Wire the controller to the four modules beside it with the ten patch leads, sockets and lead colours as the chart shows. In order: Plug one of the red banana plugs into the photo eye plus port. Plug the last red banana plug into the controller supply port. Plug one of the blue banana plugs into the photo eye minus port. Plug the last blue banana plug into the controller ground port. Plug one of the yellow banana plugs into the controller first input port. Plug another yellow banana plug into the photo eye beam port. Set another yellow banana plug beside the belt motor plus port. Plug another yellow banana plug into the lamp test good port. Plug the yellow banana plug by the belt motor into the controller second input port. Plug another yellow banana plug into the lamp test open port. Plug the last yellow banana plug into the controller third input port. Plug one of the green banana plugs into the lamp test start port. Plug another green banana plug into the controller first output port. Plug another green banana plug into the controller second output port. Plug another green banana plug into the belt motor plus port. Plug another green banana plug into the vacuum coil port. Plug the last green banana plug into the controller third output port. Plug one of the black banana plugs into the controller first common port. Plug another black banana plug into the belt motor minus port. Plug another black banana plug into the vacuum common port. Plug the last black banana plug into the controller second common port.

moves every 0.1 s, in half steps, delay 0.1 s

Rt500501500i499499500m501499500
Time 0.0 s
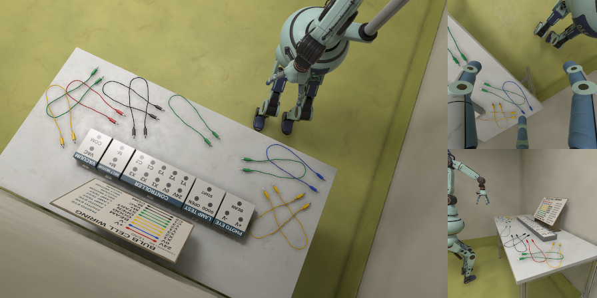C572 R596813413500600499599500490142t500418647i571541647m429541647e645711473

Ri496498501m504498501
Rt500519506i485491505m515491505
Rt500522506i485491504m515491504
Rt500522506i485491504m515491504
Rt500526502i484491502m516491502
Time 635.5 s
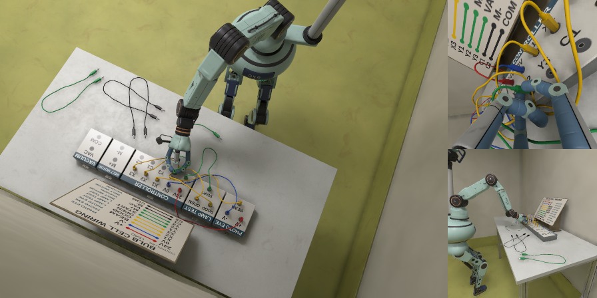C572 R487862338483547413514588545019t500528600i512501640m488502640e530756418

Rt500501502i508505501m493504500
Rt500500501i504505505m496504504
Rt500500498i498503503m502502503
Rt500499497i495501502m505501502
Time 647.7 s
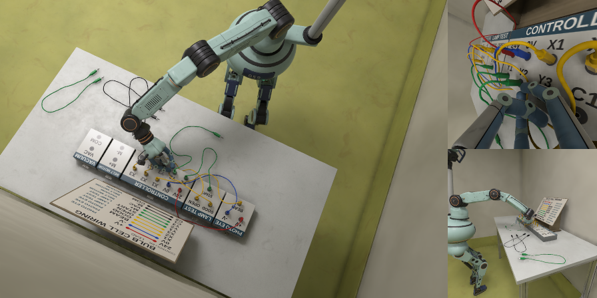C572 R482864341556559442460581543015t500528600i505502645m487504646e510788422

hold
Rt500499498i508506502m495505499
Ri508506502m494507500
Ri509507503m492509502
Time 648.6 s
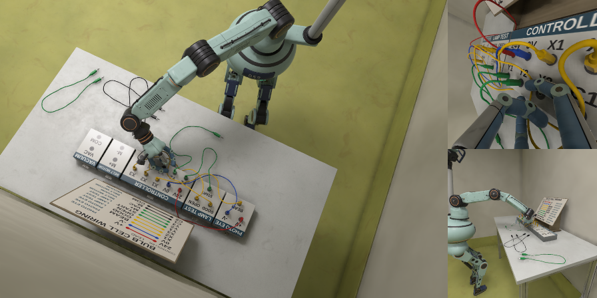C572 R482864341556558442460581543028t500527599i514506644m479509644e510788422

Rt500501502m505505502
Rt500500502m505505502
R501506496m504506502
R506496489m502507503
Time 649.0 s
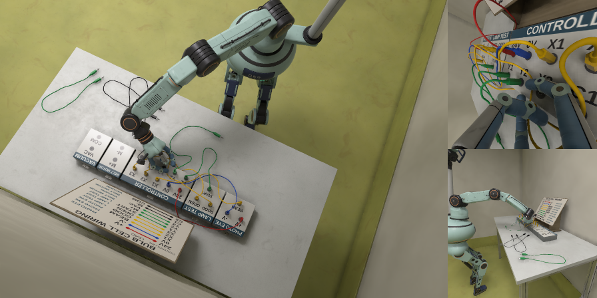C572 R482864342556559442460581543027t500528602i515506644m482508646e510788422

R513484481m499509502
R520476477m495507501
R522472477m494501499
R514482486m497496499
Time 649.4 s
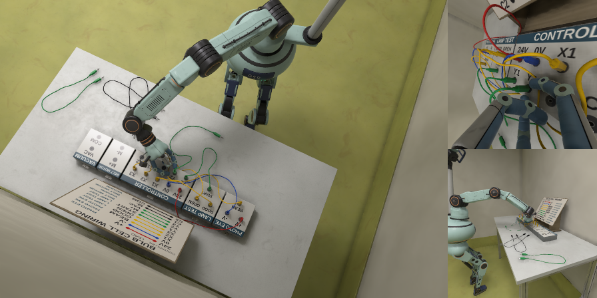C572 R485860338556559442460581543035t500528603i519511646m480516648e512785421

Rm500496499
Rm502497499
hold
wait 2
R500502500
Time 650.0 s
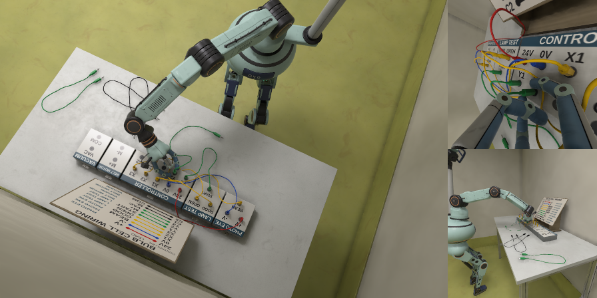C572 R486858337556559442460581543033t500528602i520511646m480512646e513783420

hold
hold
hold
R503500500499514499500
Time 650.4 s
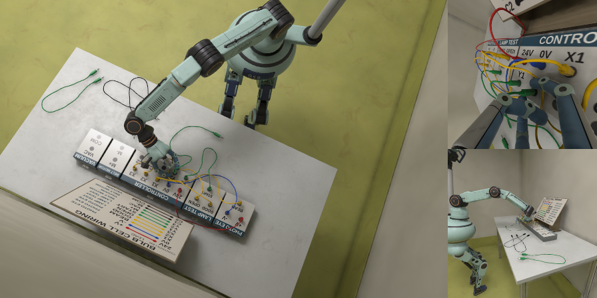C572 R486859337556559442460581543033t500528602i520511646m480512646e513783420

R504498501496530499500
R504494504496536499500
R504496504496536499500
R503498503496536499500
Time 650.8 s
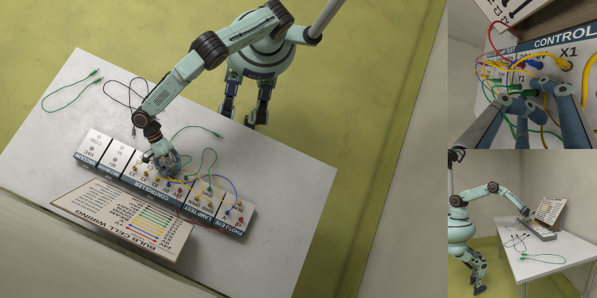C572 R487858337543556429471583548033t500528603i520512646m480511646e516773421

R504496504497536500500
R506496503496536501500
R504496501494536500500
R504498501496534499500
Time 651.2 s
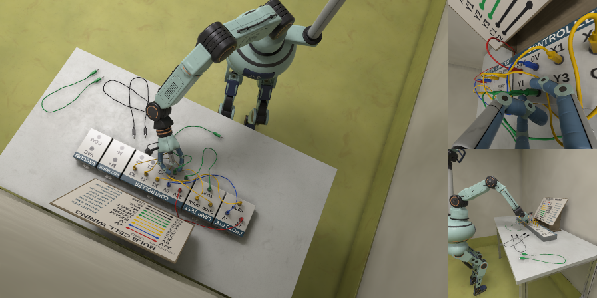C572 R487857337522553418485585551033t500528602i520512646m480511646e521762423

R504498501496534499500
R504496501496536499500
R504496501496536499500
R506498500496536499500
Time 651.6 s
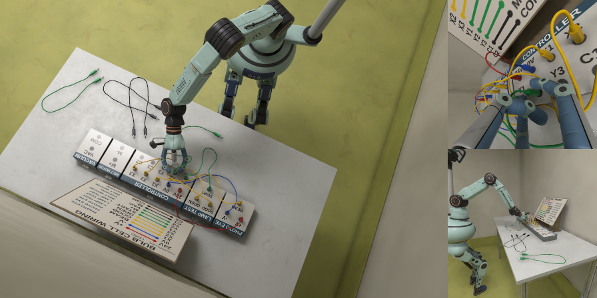C572 R487856337500550413500587550033t500528602i520512646m480511646e526755422

R504498501497534500500
R503498500497522500500
hold
hold
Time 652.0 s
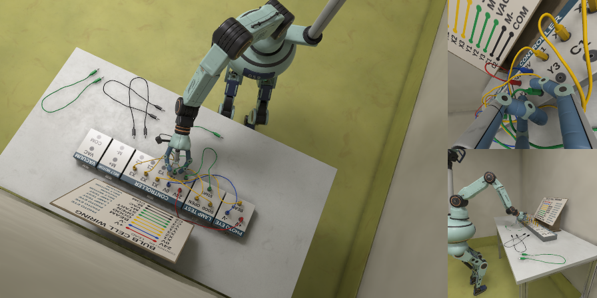C572 R487856337483547414510588546033t500528602i520512646m480511646e532752420

hold
R500500500i494496501m506496501
hold
Ri493496500m507496500
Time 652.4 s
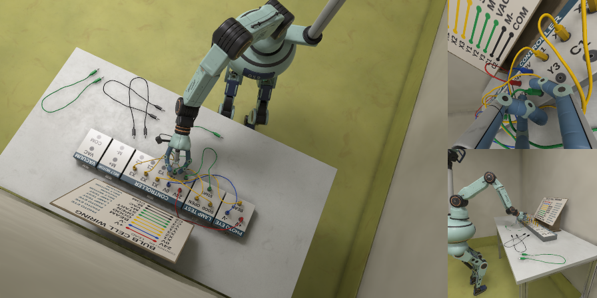C572 R487856337483547414510588546030t500528602i517510647m482510647e532752420

Ri491495498m509495498
Ri491495497m509495497
Ri492495497m508495497
Ri491495497m509496497
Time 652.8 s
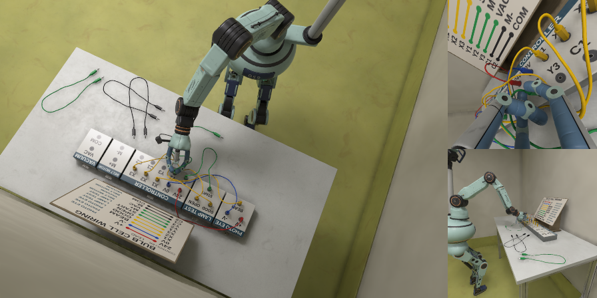C572 R487856337483547414510588546017t500528603i509505646m491505646e532752420

Ri490495496m510496497
Ri489495495m511497496
Ri486495493m513496494
Rt500500497i485496491m515496491
Rm516497492
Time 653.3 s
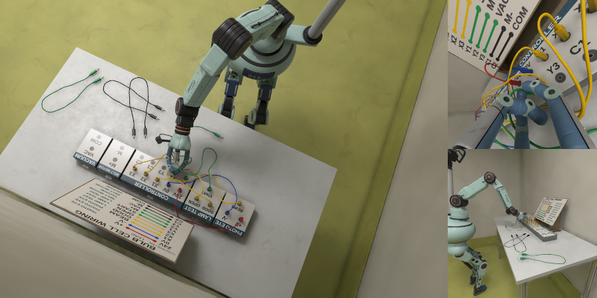C572 R487856337483547414510588546014t500528601i508503646m492503646e532752420

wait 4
R500496500
hold
hold
hold
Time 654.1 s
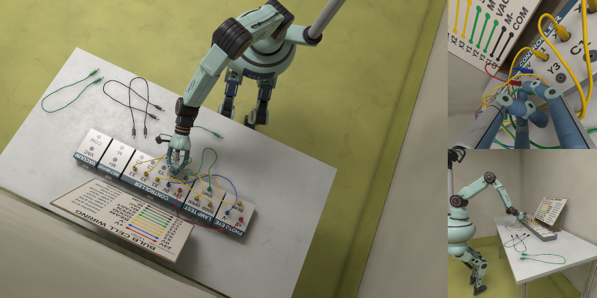C572 R487856337483547414510588546015t500528600i508504646m493504647e532752420

R500508503
R500518503
R500522503
R501522501
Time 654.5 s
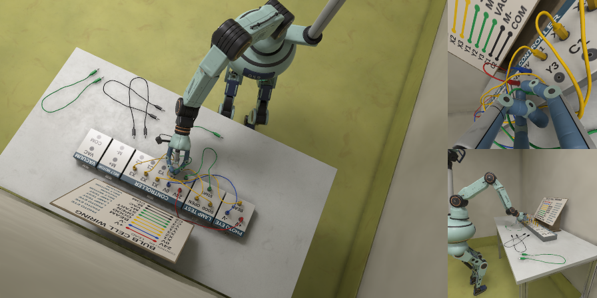C572 R487857337483547413510588546013t500528600i509499645m493499645e532753419

R501524501i494505499m505505498
R501522501t500500501i492508500m507509498
R502520507m504510498
R503518508t500500502m503511500
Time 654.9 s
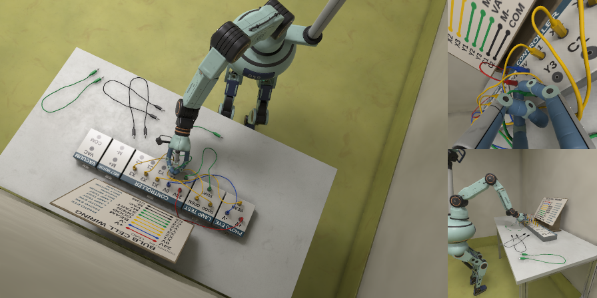C572 R487859337483546413509589545013t500528600i506497644m494495643e531755419

Rt500500502m502512501
Rt500500501i495510501m502512503
hold
hold
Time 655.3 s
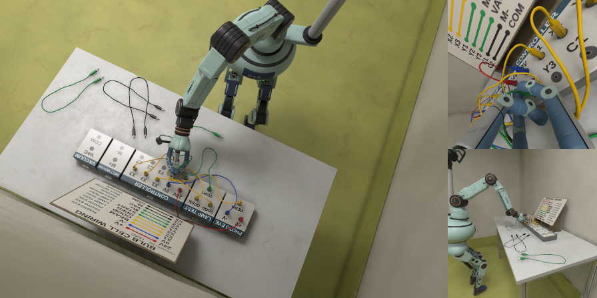C572 R487859337483546413509589545014t500528602i506496644m492495643e531755419

R503494506
R503474503
R501478501503500500500t500500499i497505499m506505500
R501490504i496501497m511500497
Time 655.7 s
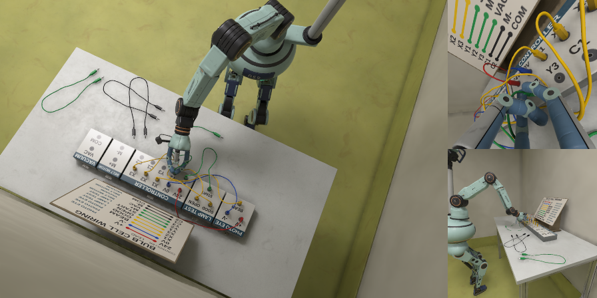C572 R487856337483547413510588546015t500528602i506505647m491506646e532753420

Ri496498496m513497494
Rt500500501i493496495m512496494
Ri506504499m497505499
Rm495505500
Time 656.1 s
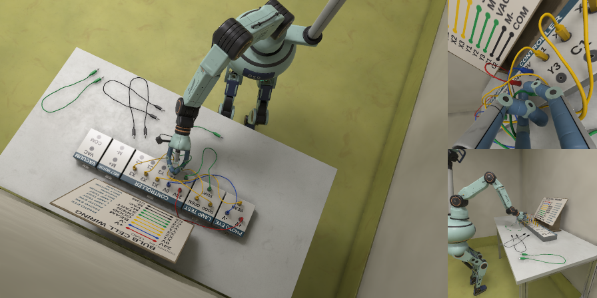C572 R487856337483548414510588547015t500528602i509505647m494505646e532752420

Rt500499498i505505500m495505500
Rt500499497i508506501m494504499
Ri505503501m494503499
Rm492503501
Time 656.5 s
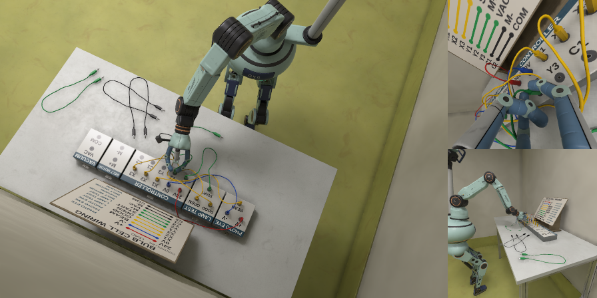C572 R487856338483548414510588547027t500527599i516512646m488511646e532751420

Ri502499500m494501501
Rt500500501m496500501
hold
Rt500501502
Rt500501502
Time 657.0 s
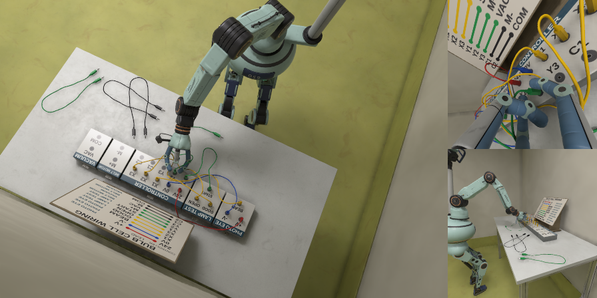C572 R487856338483548414510588547033t500529602i519511647m481512646e532751420

Rt500501502
hold
hold
hold
R500502500
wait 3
R503502500
hold
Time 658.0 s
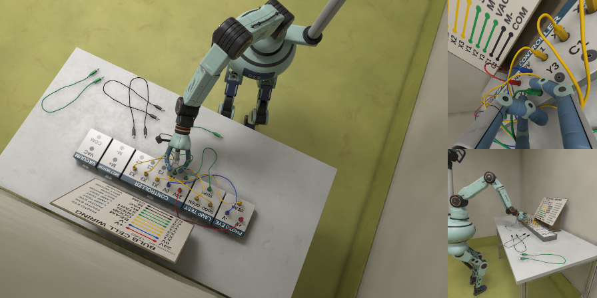C572 R487856338483548414510588547033t500529602i519511647m481512646e532752420

hold
hold
Ri494496501m506496501
hold
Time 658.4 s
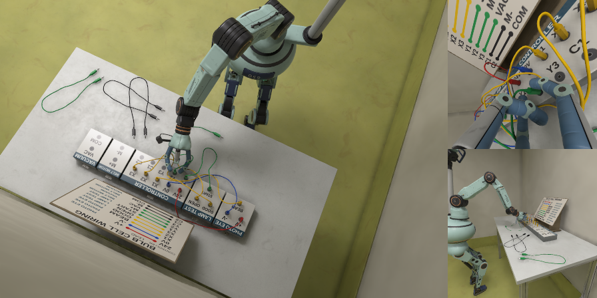C572 R488856338483548414510588547032t500529602i518511647m482511647e532752420

Ri493496500m507495500
Ri490495497m509494497
Ri490494496m510494496
Ri491495496m508496497
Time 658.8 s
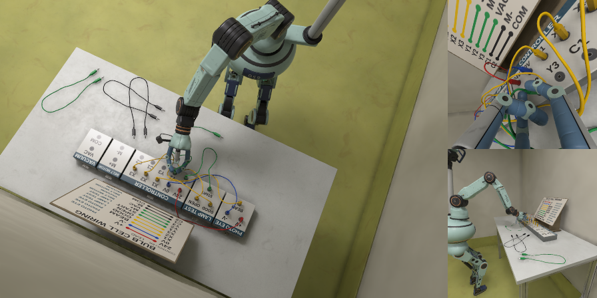C572 R488856338483548414510588547019t500529602i510506647m490506646e532752420

R500500500i490494496m509495497
Ri489495495m510496496
Rt500499498m511496495
Rt500499497m514496493
